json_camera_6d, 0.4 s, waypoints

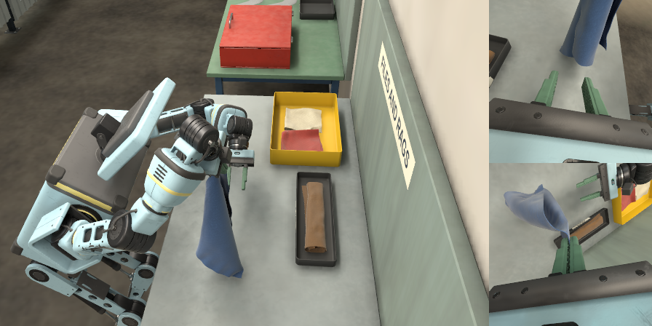R -59 15 1303, 22 40 89, 20 -91 35, 2. L -29 76 1600, -6 96 -26, -100 -4 8, 40. Base. Camera 1276, -3 -76 -65
{"right": {"position": [-0.059, 0.015, 1.303], "rotation": [-0.953, -0.103, 0.284, 0.204, -0.913, 0.355], "gripper": 0.002}, "left": {"position": [-0.029, 0.076, 1.600], "rotation": [-0.065, -0.261, -0.963, -0.996, -0.040, 0.078], "gripper": 0.040}, "base": [0.000, 0.000, 0.000]}

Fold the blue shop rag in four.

{"right": {"position": [-0.058, 0.017, 1.305], "rotation": [-0.953, -0.103, 0.283, 0.204, -0.913, 0.354], "gripper": 0.000}, "left": {"position": [-0.047, 0.085, 1.591], "rotation": [-0.060, -0.286, -0.956, -0.996, -0.043, 0.076], "gripper": 0.040}, "base": [0.000, 0.000, 0.000]}
